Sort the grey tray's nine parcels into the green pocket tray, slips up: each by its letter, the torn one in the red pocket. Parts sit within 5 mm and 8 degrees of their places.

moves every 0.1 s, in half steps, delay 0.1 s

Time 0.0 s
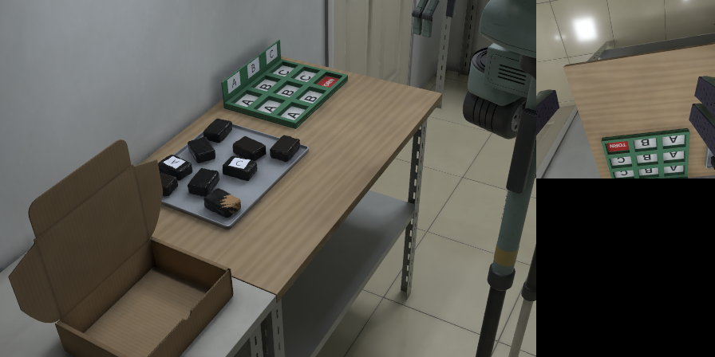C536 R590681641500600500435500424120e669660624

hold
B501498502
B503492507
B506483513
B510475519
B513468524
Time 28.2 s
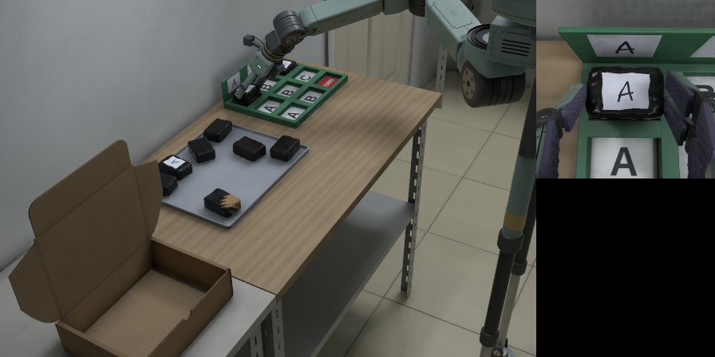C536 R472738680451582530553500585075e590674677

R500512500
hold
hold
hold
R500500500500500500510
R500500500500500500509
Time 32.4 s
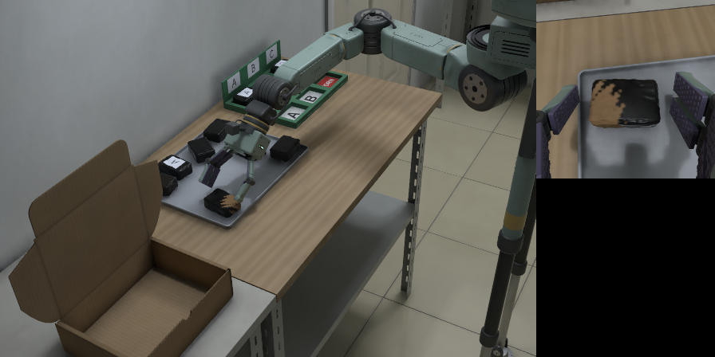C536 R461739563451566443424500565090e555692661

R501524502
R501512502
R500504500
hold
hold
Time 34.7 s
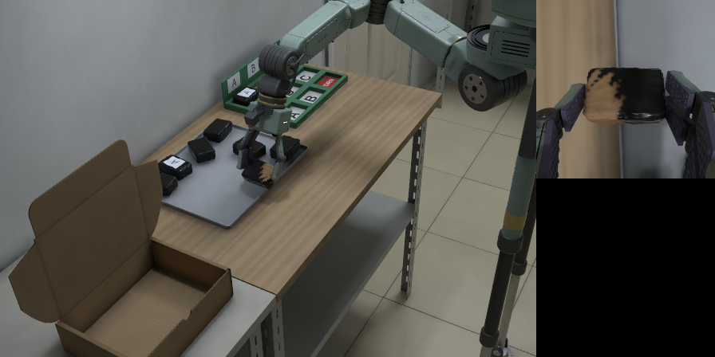C536 R482733575478593470418499557075e557667658

R618502564567484459500e470480463
R615502563568486461500
R615504563569486463500
R609516559566486466500
R600528554561488471500
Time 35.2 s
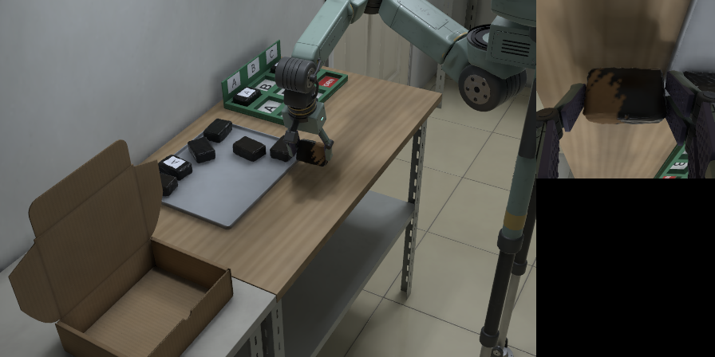C536 R515733592515593532410499544075e552657648

R572538538544492481500
R538542521524496489500
R512536508
R503522503
R500508500
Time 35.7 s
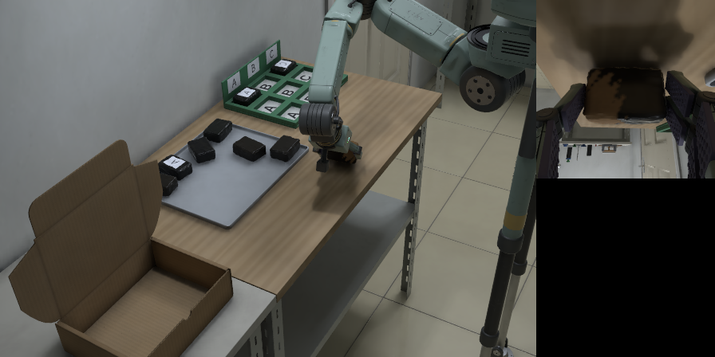C536 R530742601525575561408500538075e544658640

hold
hold
R500500500500498500513
hold
hold
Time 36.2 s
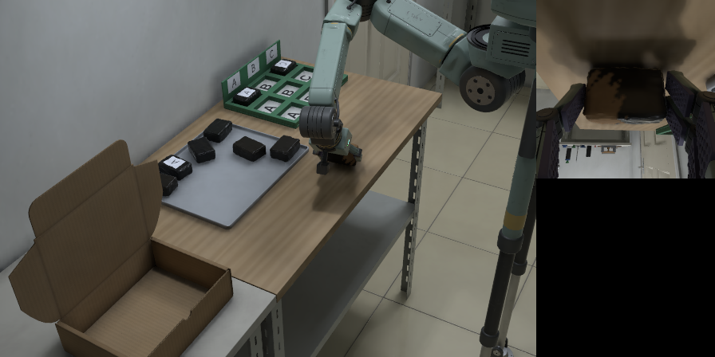C536 R530743601525575561407500537077e544659640

hold
hold
hold
R500498500
R500484500495500502500
R500468500489500505500
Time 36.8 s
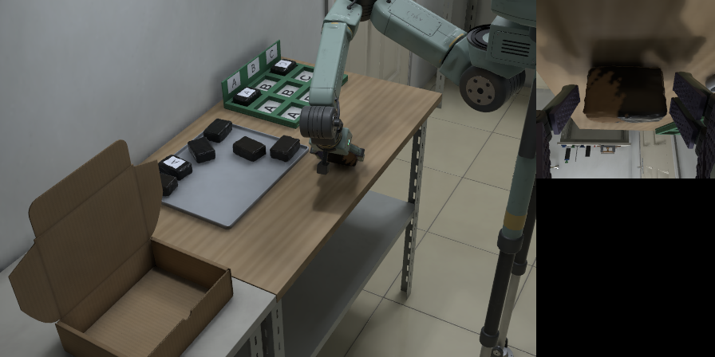C536 R530743601524575561407500537089e544659640

R502452504476502511500
R502448504464508514500e574496579
R503464507461532520500e581528595
R502486510460558522500e586536591
R500498511466584526500e590522576
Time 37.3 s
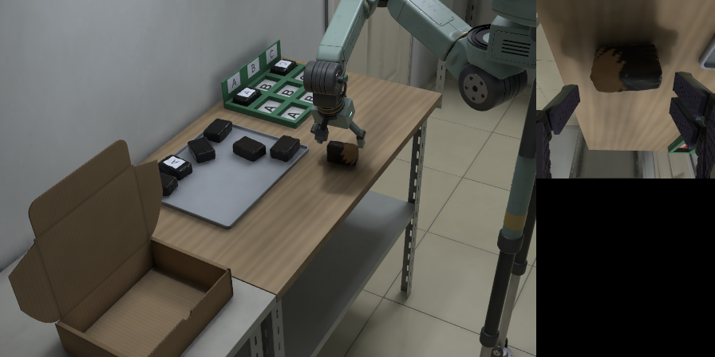C536 R531732602520591536414499551089e559657655

R502498510476600526500e581530565
R501500508486606517500e561536549
R501502506495608509500e546518530
R501500506499606503500e538502516
R502500505500606500500e540512522
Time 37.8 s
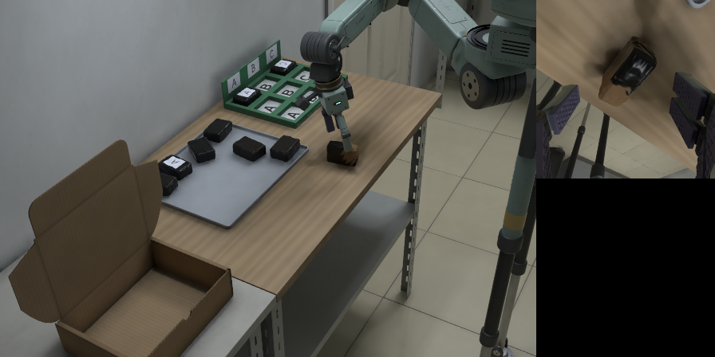C536 R531732604520598505477500597089e577663669

R501500508500604500500e542510521
R501502508498606496500
R503500507493608490500
R503500507485604485500
R502502510470604481500
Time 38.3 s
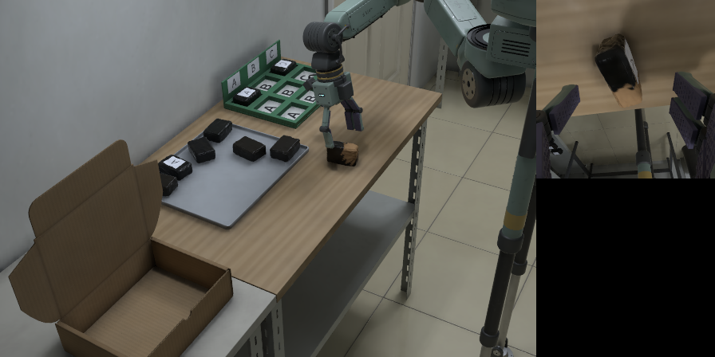C536 R532732606517597481574500568089e589663674

R505502511457604482500
R507502512447604489500
R509504511444602496500e667574516
R508514508445580505500e659594504
R505524507450556511500e632608492
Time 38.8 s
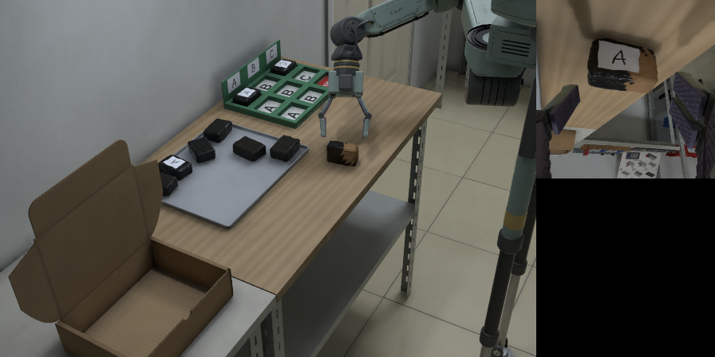C536 R533733608493580440599501489089e620674680

R503538503464530512500e583606490
R503546501475512509500e543590490
R500538500489500505500e514552496
R500526500e502522499
R500510500500500500500e496502500
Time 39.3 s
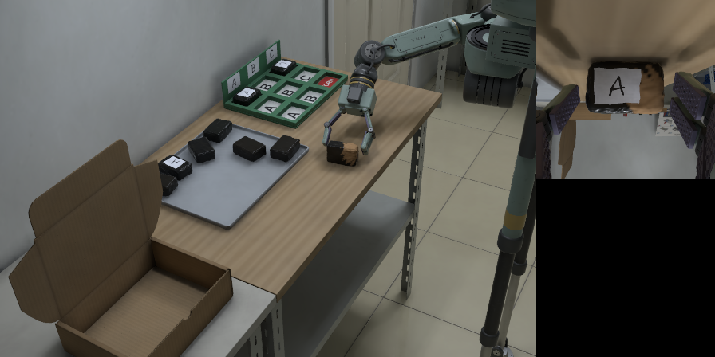C536 R534742609469557424593500462089e640697678

hold
hold
hold
R500500500500500500484
hold
hold
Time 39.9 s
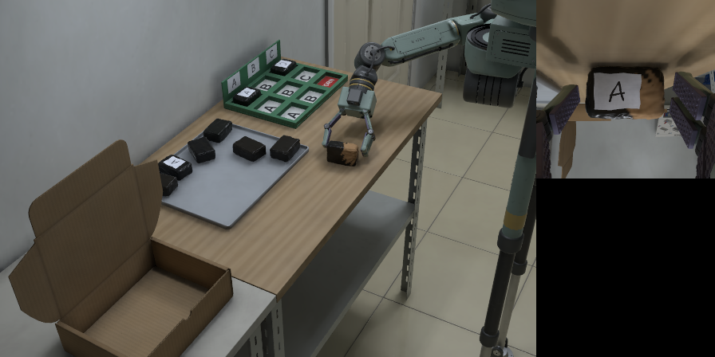C536 R534743609469557424593500462089e640698678

hold
hold
hold
R501498502500500500496
R501484502502498499500
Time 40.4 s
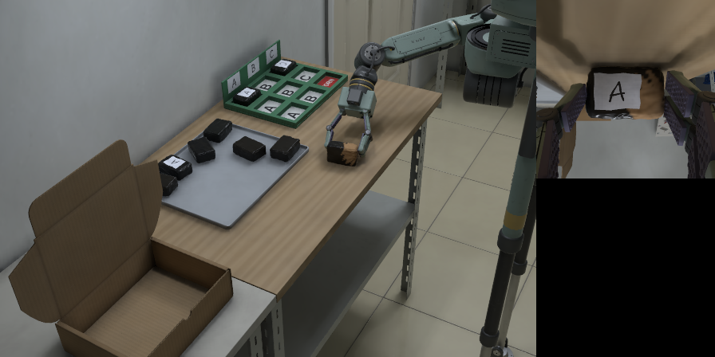C536 R534743609469557424593500462076e640698678

R499466512505496498500
R495454539519482494500
R493450573533468490500
R491462603548456490500
R492480620557450490500
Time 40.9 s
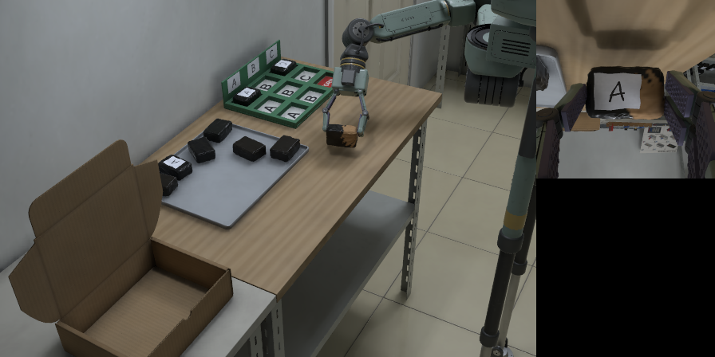C536 R533734619483571431597500477075e633687679

R490490627564444496500
R490494627564444502500e441436491
R493496628565444508500e468446488
R495500627563446514500
R498500630562446521500
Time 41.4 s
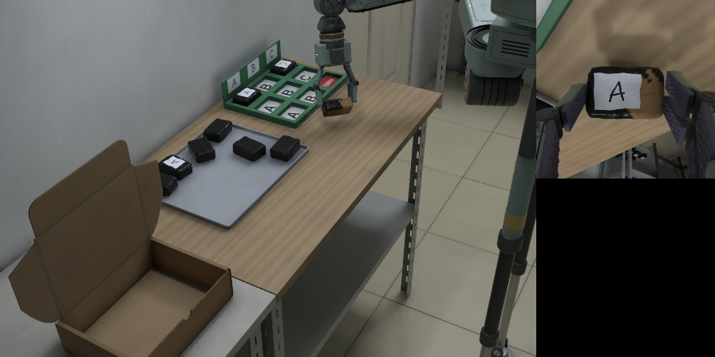C536 R531732652505597478596501526075e617668678

R499500627557446525500
R502500633556444532500
R502502628553446536500
R505504629549446542500
R505504620541450543500
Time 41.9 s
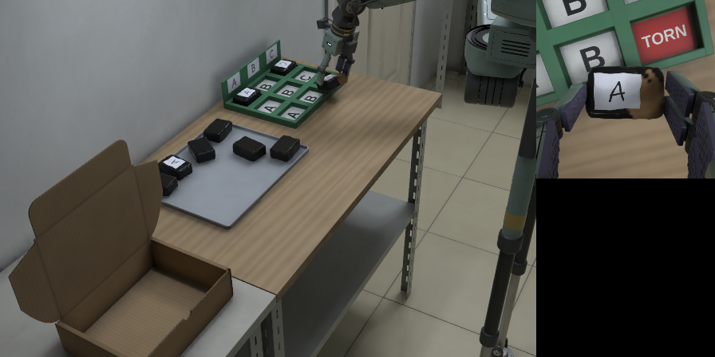C536 R531732685478595523572500569075e631665676

R506502592529462535500
R504502557519476522500
R501500526509490511500
hold
R501500502
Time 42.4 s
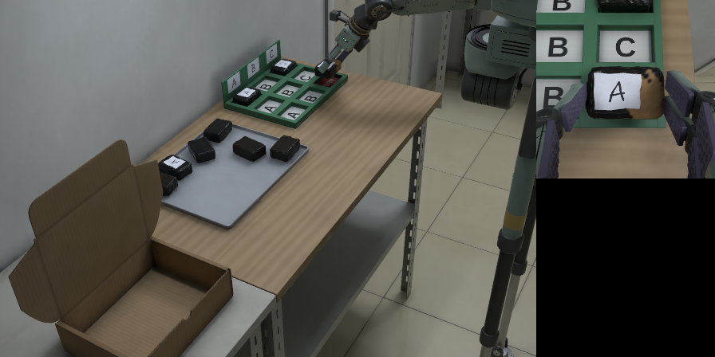C536 R531732702452582531554500584075e650677672

hold
hold
R500504500
R500510500
R500520500
R500528500
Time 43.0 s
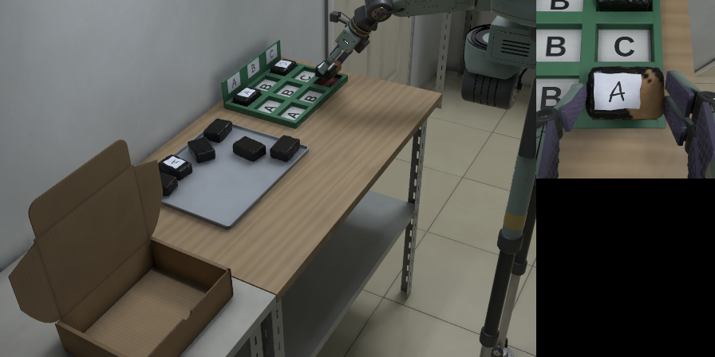C536 R531734702452582531554500584075e651678672

R500532500
R500530500
R500522500
R499512498
hold
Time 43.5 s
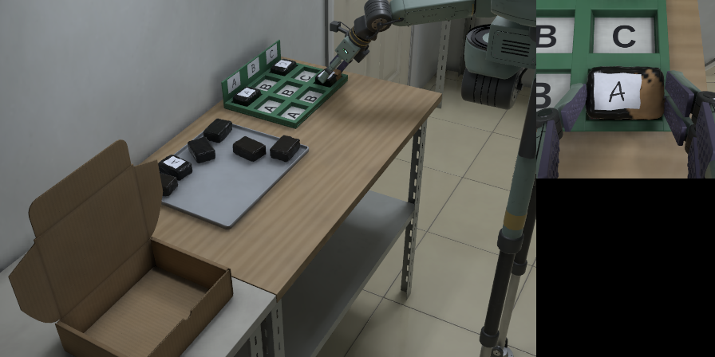C536 R531740702451582531554500584075e650682673

R500500500
hold
hold
R500500500500498500510
R500500500500498500509
R500500500500500500500
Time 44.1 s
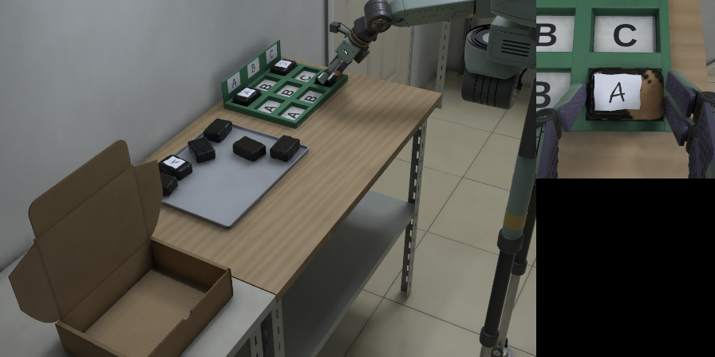C536 R531741702451582531553500585079e650682673

hold
R500492500
R500478500
R497458497500498500500
R489442490500496500500
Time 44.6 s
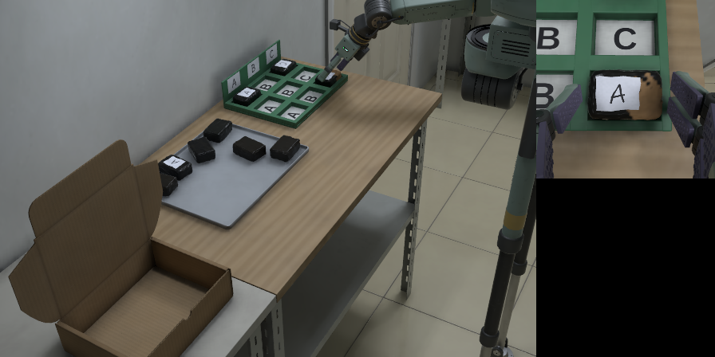C536 R531739702451582531553500585085e650681673

R469446470500488500500
R441470441500476500500
R421494419500466500500
R409500407500462500500
R408500405500460500500
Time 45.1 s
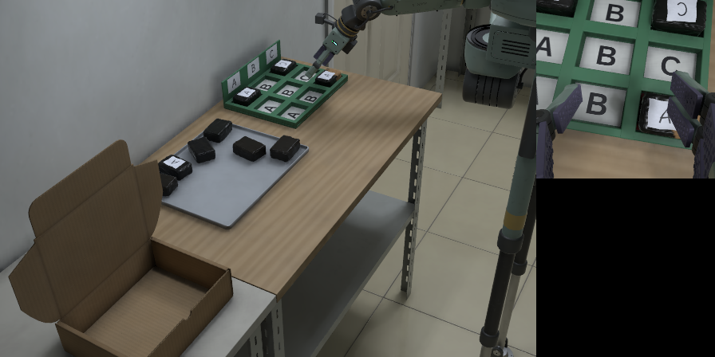C536 R518729688446582521536500593085e643677675

R408500405500460500500
R407500403498460501500
R408500405498462501500
R407500403500460500500
R409500407501460502500
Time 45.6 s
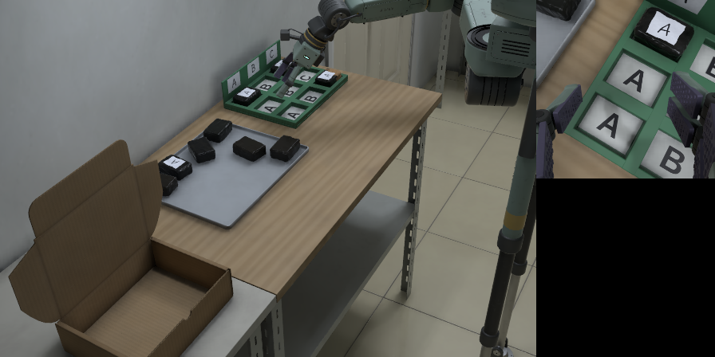C536 R496729666443582503505500600085e620679681

R409500409501462502500
R406498406498462501500
R406500406498462501500
R406500406501460502500
R407500408501462502500
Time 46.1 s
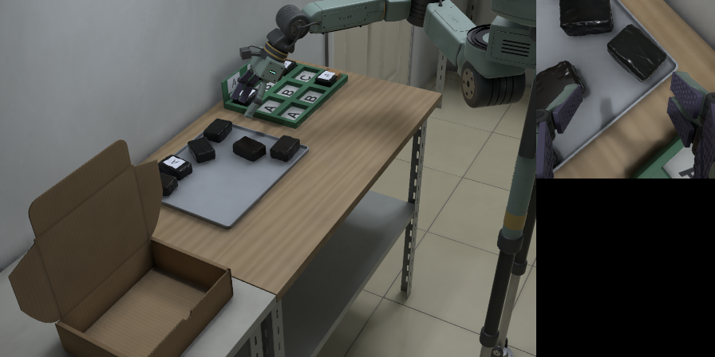C536 R469729639446582480466500594085e591683679

R406498406501462502500
R406500406500462500500
R406498406500460500500
R407500408499462503500
R408500411499464503500
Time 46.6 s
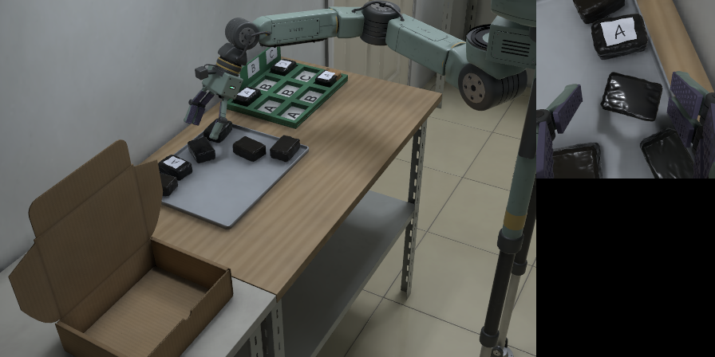C536 R444729614457582462435501576085e560688665

R423500425501470502500
R449500448501480502500
R472498475501490502500
R489498496
hold
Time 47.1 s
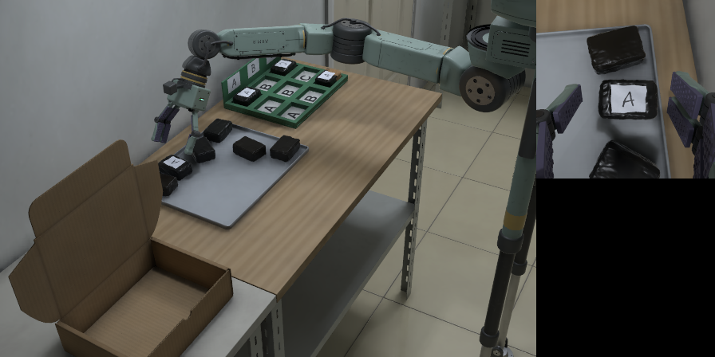C536 R430729599465582454421500561085e540690645

hold
hold
hold
R501498502
R499498503
hold
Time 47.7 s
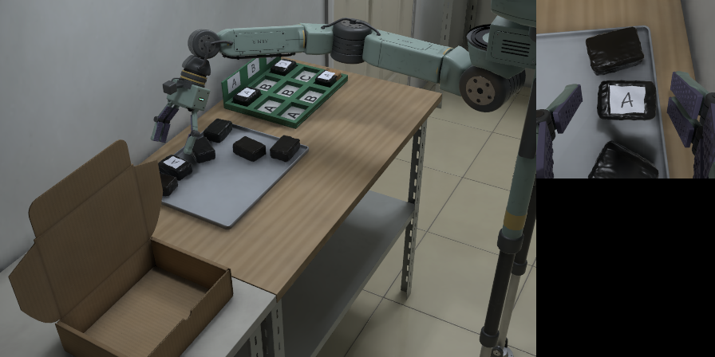C536 R430729600465582455421500561085e540690645

hold
hold
R500504500500500500505
R498512501500502500500
R498528501
R500540500
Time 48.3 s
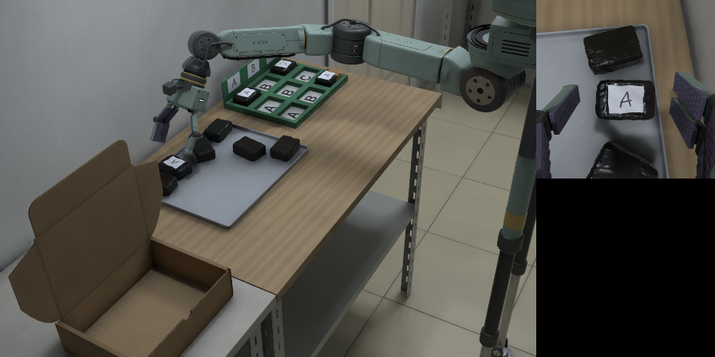C536 R429731600464582455422500562090e539690645

R501548502
R501548502
R500534500
R500518500
R500506500
